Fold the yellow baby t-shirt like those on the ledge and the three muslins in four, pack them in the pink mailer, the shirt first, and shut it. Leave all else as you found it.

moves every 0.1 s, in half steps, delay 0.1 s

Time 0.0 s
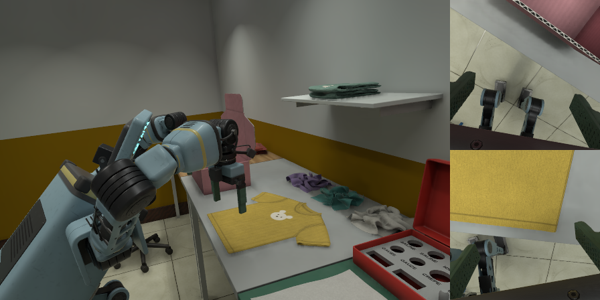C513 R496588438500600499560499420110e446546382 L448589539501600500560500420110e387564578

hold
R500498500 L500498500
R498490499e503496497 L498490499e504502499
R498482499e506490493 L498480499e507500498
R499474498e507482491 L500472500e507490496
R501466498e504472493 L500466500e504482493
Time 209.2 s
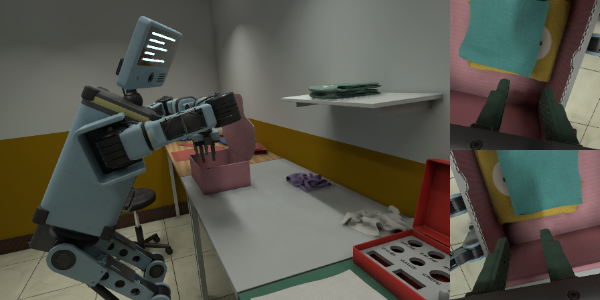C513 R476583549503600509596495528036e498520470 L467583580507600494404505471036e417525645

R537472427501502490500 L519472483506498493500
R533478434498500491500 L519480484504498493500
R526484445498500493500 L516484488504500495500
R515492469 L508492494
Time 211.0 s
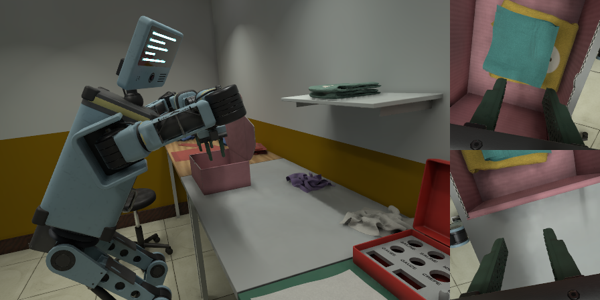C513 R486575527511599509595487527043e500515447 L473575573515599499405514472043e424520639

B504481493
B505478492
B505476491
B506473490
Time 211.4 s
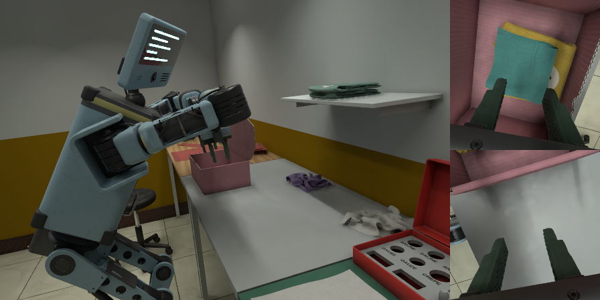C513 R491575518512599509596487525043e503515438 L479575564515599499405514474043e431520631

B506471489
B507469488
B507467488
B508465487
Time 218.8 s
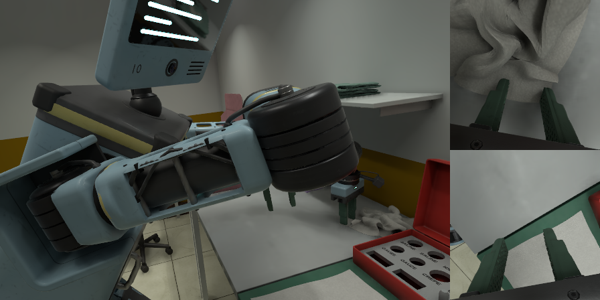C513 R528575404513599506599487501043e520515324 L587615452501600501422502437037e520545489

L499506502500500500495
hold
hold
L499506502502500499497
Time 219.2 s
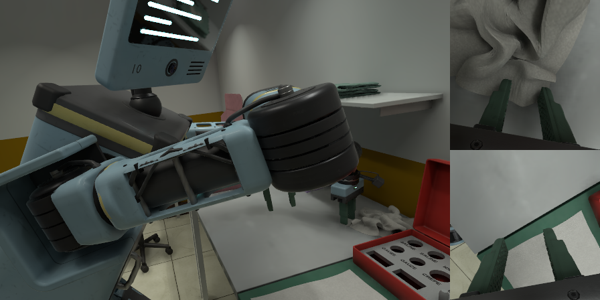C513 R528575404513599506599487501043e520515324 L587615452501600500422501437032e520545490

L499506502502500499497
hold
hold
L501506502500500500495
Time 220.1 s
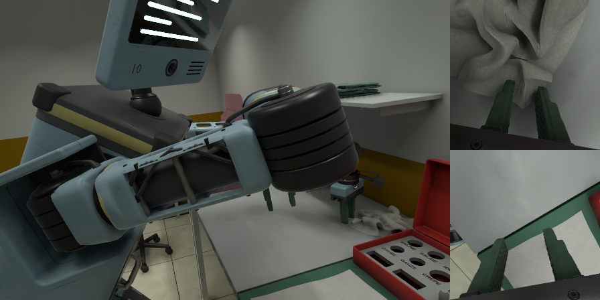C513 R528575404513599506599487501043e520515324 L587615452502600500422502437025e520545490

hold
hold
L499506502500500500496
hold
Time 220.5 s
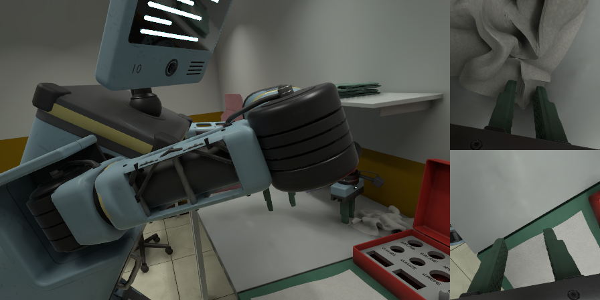C513 R528575404513599506599487501043e520515324 L587615452502600501422502437017e520545490

hold
hold
L499506502502500501495
hold
hold
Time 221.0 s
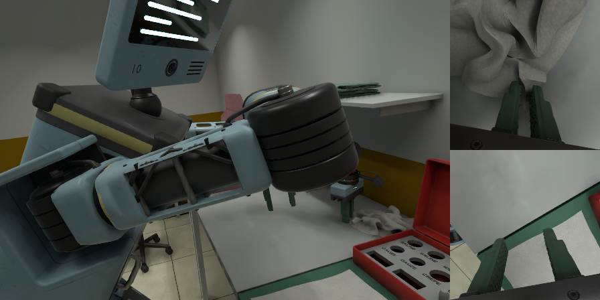C513 R528575404513599506599487501043e520515324 L587615452502600501422502437012e520545490

hold
L499506502500500500494
L499506502500500500494
hold
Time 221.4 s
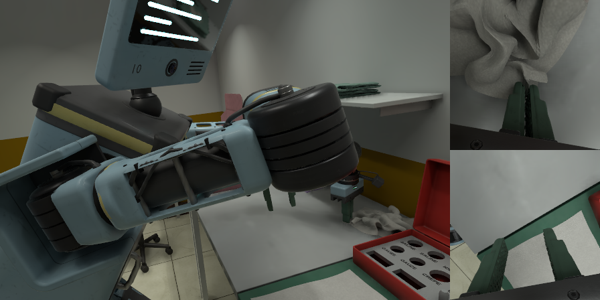C513 R528575404513599506599487501043e520515324 L587615452502600501422502437003e520545490

L500506500
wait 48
L498498499502504501500
L495488496502510501500
L490482493500518500495
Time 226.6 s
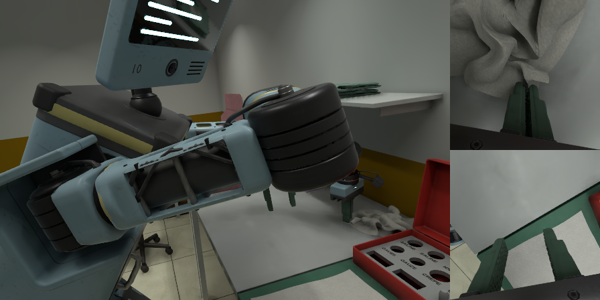C513 R528575404513599506599487501043e520515324 L587615452502600501421502439003e520545490

L486480490500522500500e499484510
L482486489500522500500e499482510
L482492489500520500500
L488498492500512500500
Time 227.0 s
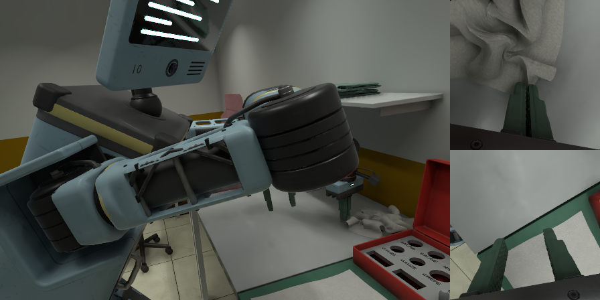C513 R528575404513599506599487501043e520515324 L583611450502600501412502452002e520542492

hold
hold
hold
B500500505
B498499518
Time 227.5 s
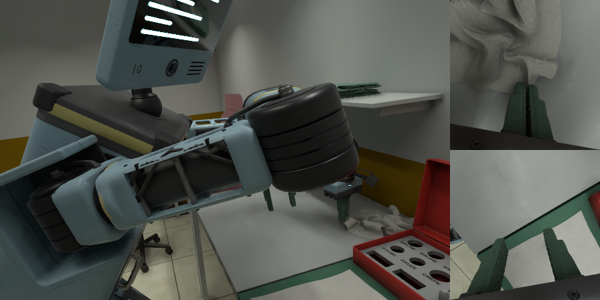C513 R528575404513599506599487501043e520515324 L582611449502600501411502455002e520541493

L499500502 B497498536
B495496551
B495495559
B495495559
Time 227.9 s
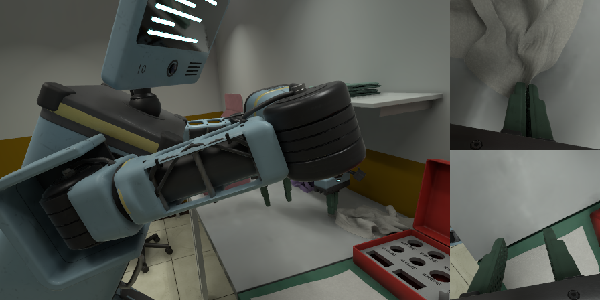C513 R526575413513599507599487511043e526515333 L577611463502600501415502447002e510541501

B495496553
B496498539
B498499521
hold
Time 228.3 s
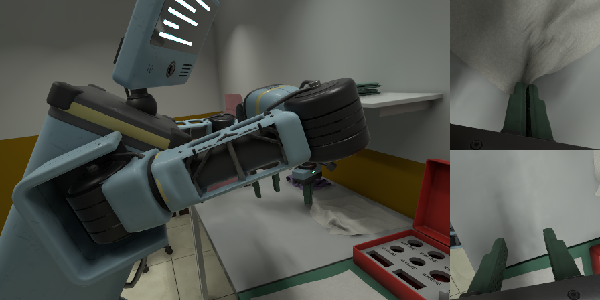C513 R522575428511599509596487526043e535515348 L564611485502600501425502434002e492541512

hold
hold
hold
R502502501
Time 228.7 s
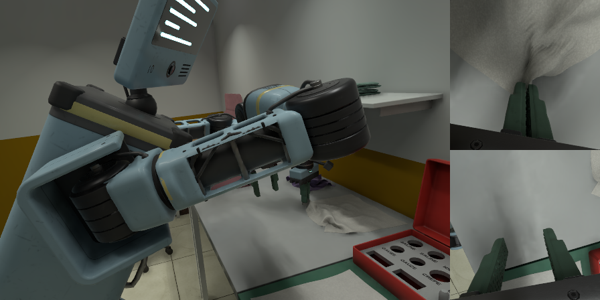C513 R522575428511599509595487527043e535515349 L563611486502600502425502433002e491541512

R512510501500504500500
R527520501499510502500
R536528504499514504500
R545534504499516504500
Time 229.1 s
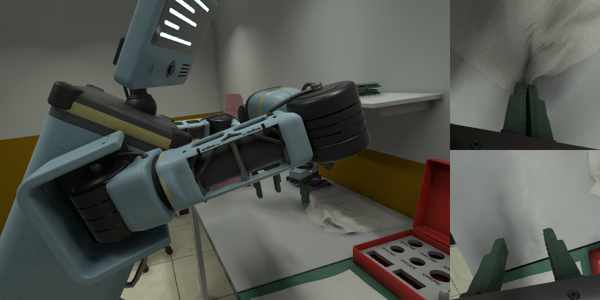C513 R525577429511599508596487524043e536517349 L563611486502600502425502433002e491541512

R550540506499518504500
R554542507499520504500
R560542508497522503500e504520516
R564544509497524503500
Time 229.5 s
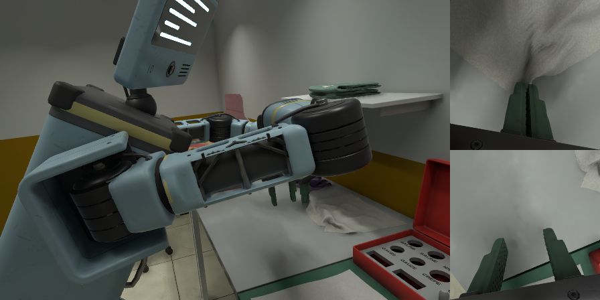C513 R535585430509599506599491511043e537523350 L563611486502600502425502433002e491541512

R565544514499526504500
R566546516499526504500
R570546517499524504500
R569544519499522504500
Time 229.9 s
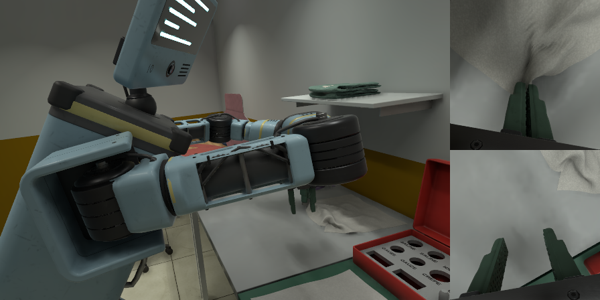C513 R549595433506600503599494492043e538529355 L563611486502600502425502433002e491541512

R569542521499522504500
R567540521501522504500e495528548
R555534517501520504500
R544526514499518504500
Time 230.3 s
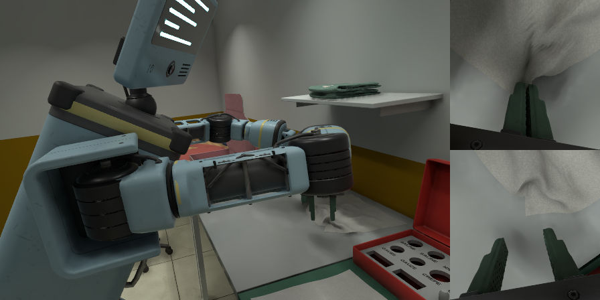C513 R564604437503600501597498476043e537536364 L563611486502600502425502433002e491541512

R530520511499512504500
R521512508500508500500
R511508505500508500500
R506506502500506500500
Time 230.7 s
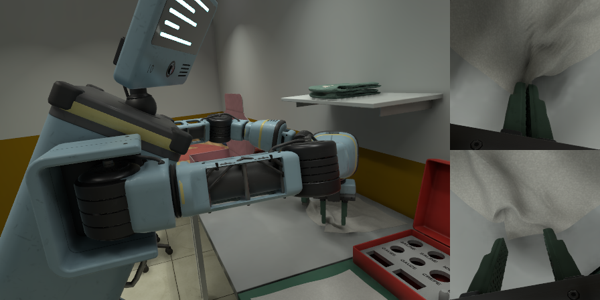C513 R571609439500600500594500466043e535541372 L563611486502600502425502433002e491541512

hold
hold
hold
R502512501
R502522499500498500500
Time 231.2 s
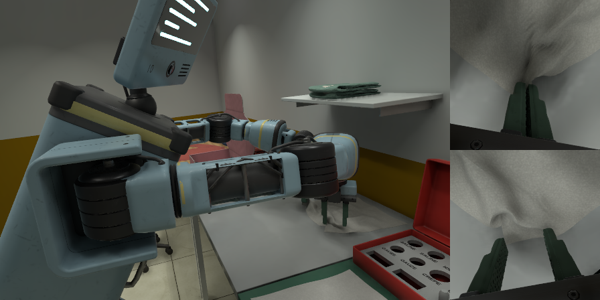C513 R572610439500600500593500464043e535541373 L563611486502600502425502433002e491541512

R501526498
R501522498500498500500
R500516500
R500508500
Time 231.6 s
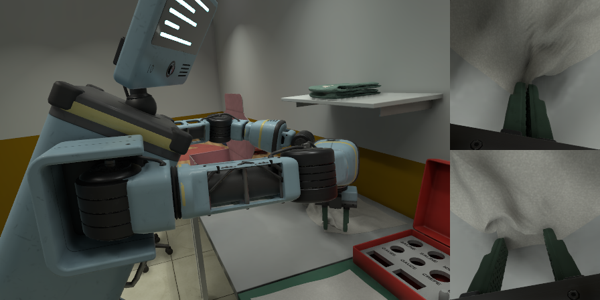C513 R572614439500600500594500465043e535544373 L563611486502600502425502433002e491541512

hold
R500504500499500502495
hold
hold
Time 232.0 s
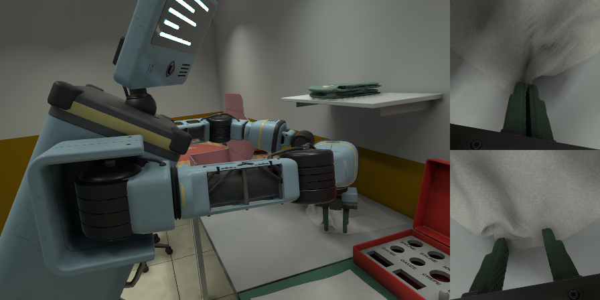C513 R572615439500600500594500465038e535545374 L563611486502600502425502433002e491541512

R498504499500500500500
R498506499500500500496
hold
hold
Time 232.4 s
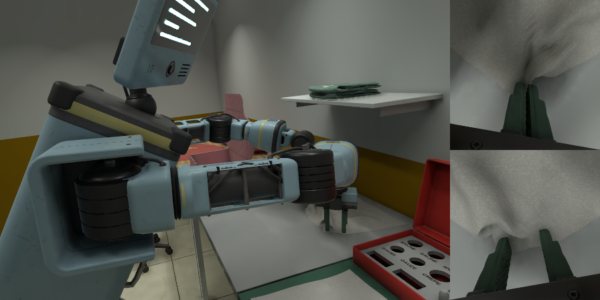C513 R572615439501600500594499465034e535545374 L563611486502600502425502433002e491541512

R498504499499500502494
hold
hold
hold
R500506500502500501497
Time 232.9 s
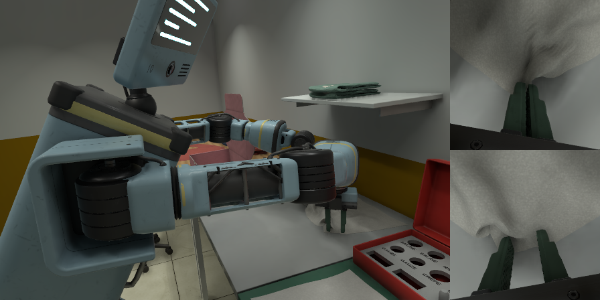C513 R572615439500600499594499465028e535545374 L563611486502600502425502433002e491541512

hold
hold
hold
R498506499499500502495
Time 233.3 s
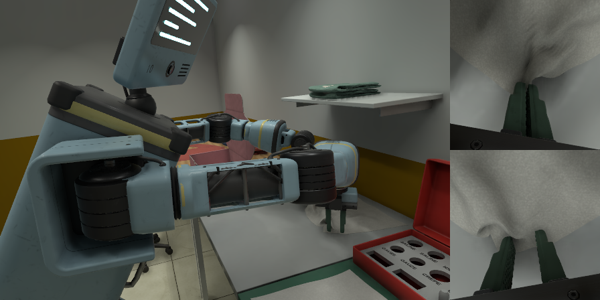C513 R572615439501600500594500465025e535545373 L563611486502600502425502433002e491541512

hold
R498506501
hold
R498506499500500500497
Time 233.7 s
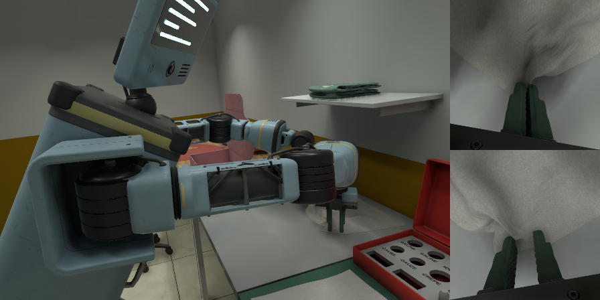C513 R572615439500600500594500465020e535545374 L563611486502600502425502433002e491541512

R498506499500500500497
hold
hold
R500506500499500502493
hold
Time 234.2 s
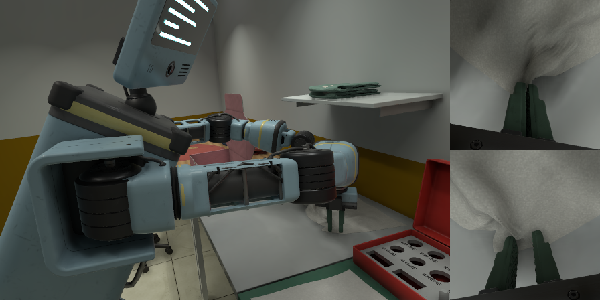C513 R572615439501600500594499465018e535545373 L563611486502600502425502433002e491541512

hold
R498506499
R498506499500500500494
R498506499500500500494
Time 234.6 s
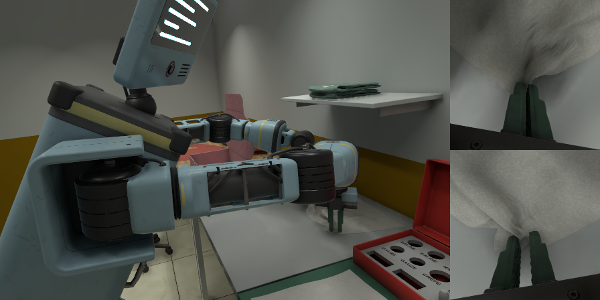C513 R572615439500600500594500465005e534545374 L563611486502600502425502433002e491541512

R500506500499500502495
hold
hold
R499506498500500500500
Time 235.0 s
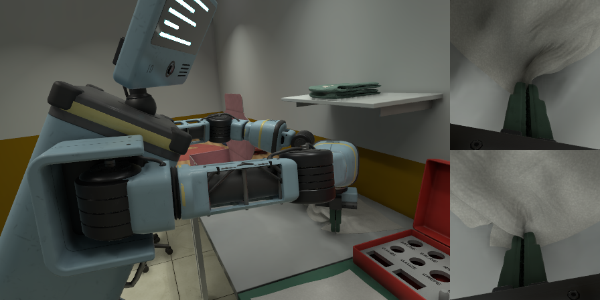C513 R572615439500600500594500465002e534545374 L563611486502600502425502433002e491541512

hold
hold
R497502497500496500500 L494500498500502500500
R493500494500492500500 L487500496500506500500
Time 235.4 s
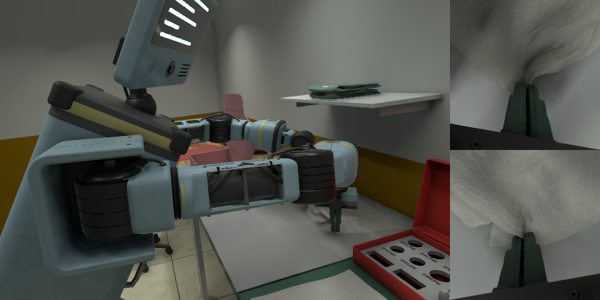C513 R572615439500600500594500465002e535545373 L563611486502600502425502434002e491541512

R490494493499490502500 L481498495500508500500
R486488492499488502500 L477496494499508502500
R484482489500488500500e506482477 L473492492499508502500
R481480486500486500500e507478475 L469490491499510502500
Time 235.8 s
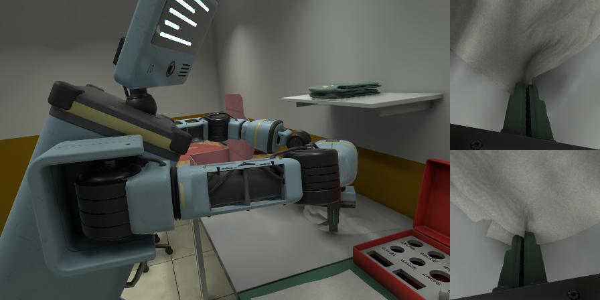C513 R570613438500600500596500473002e535544371 L559610485501600501422502438002e489540515

R477478485500484500500e508480473 L463488490499510502500
R473476484500482500500e507480469 L460488489499512502500
R468472481499480502500 L456484488499514502500
R465466478499480502500 L454476485499514502500
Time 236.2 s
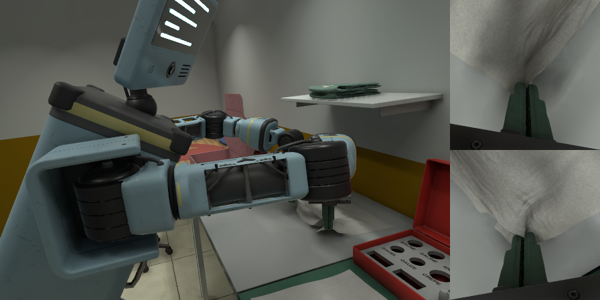C513 R564609434500600500599500485002e537539364 L551608482500600501417501445002e486538520

R458462474500478500500 L451470482500514500500
R450458470500476500500 L446462479500516500500e479474523
R445452466500474500500 L442452478499516502500e477466523
R439448464499474502500 L440446477499516502500e478468521
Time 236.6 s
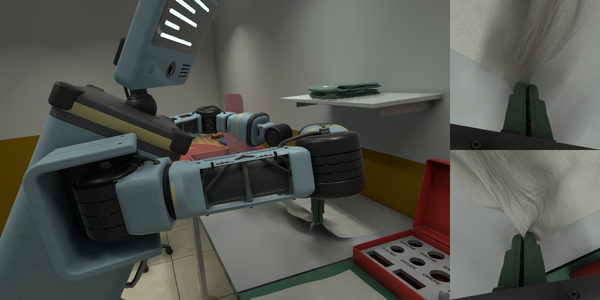C513 R555600429500600500600500502002e538534355 L540600478501600501411501455002e481534526

R437448464499476502500e496464455 L438446477499516502500e478468519
R439446466500480500500e495462459 L436446478502514501500
R437444466498484499500e492462462 L432442477502510501500e488478507
R433442465498490501500e493480481 L430442476501508502500e480470513
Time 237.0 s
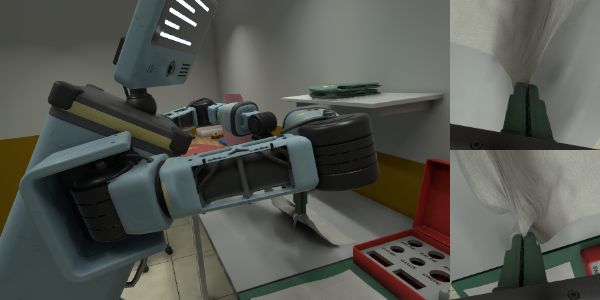C513 R541588422500600501598500519002e537526345 L526588472501600500406501465002e476527530

R432440467498492501500e490464470 L429442478501506502500e478460511
R435440465498492501500 L431442479501504502500
R438442468498494501500 L434444482501504502500
R443450472498494501500 L440452483501504502500
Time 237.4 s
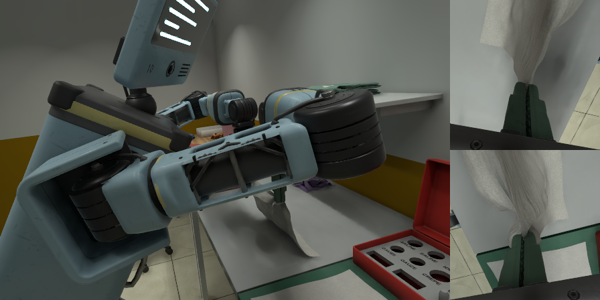C513 R527575415500600501597500525002e535519339 L512576466501600500405501469002e472520532

R451458476 L446458485501504502500
R455462477498498499500 L451464489
R460468479e488472490 L457468492e488472499
R464472482 L460472493
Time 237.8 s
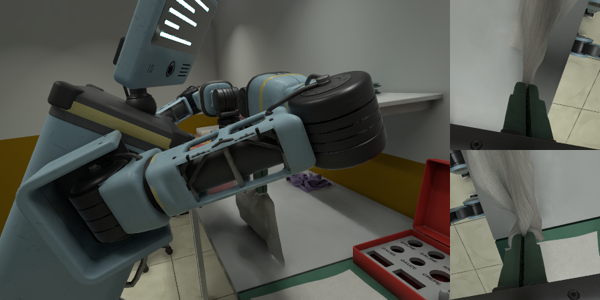C513 R516566411500600502596500528002e533513335 L501567462501600499404500471002e469515533

R467476483496500501500 L464476494504500501500
R473478484 L470480496
R479482486 L476484497
R482484489 L478488498
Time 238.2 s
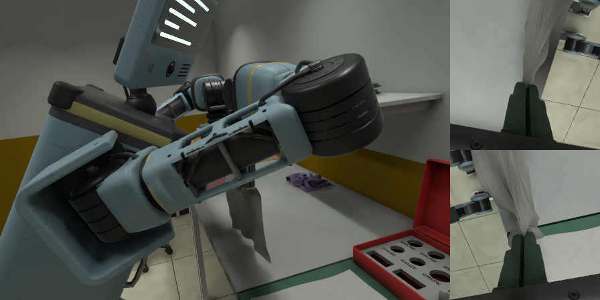C513 R509561409500600501596500529002e532509334 L494561459501600500404501471002e467510532

R484488489 L482490499
R488492490 L485490500
R494496492 L491494504
hold
